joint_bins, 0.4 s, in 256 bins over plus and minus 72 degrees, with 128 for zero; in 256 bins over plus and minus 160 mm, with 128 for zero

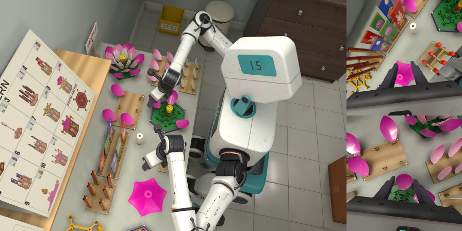R joints 111 25 -103 113 -88 85 -69, 431 -87 54, 23 -11 -97, -41 -91 0, 66. L joints 134 69 -104 134 -72 93 25, 346 260 148, 24 0 -97, -63 -76 -16, 46. Torso joints 211. Base. Camera 286 651 1265, 3 -49 -87, -96 -27 12

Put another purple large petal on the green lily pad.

132 128 132 126 133 132 125 124 128 128 128 128 128 128 128 92 128 128 128 128
